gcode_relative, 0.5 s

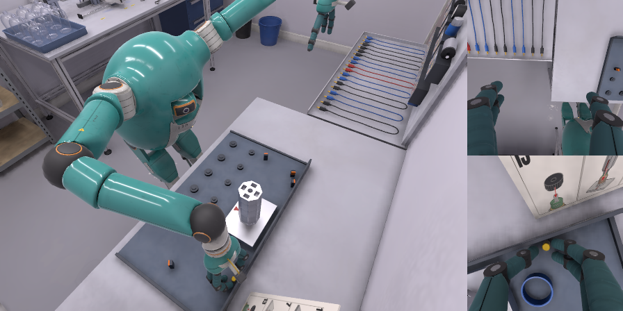R 619 -405 35, 22 -1 -98, -28 -96 -5, 19, tips 0 -18 145, 12 18 146, -12 17 146. L 485 348 301, 0 0 -100, 0 -100 0, 126, tips 0 75 145, 12 -74 147, -12 -74 147. Base. Camera 748 -564 728, -38 54 -76, 83 55 -2

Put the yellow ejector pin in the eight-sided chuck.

T1 G91 G1 X0.1 Y0.0 Z-0.5 A0.0 B0.0 C0.0 S9.0
T1 M100 (thumb) 0.0 4.9 -0.7
T1 M100 (index) 0.0 -4.4 -0.1
T1 M100 (middle) 0.0 -4.3 -0.1
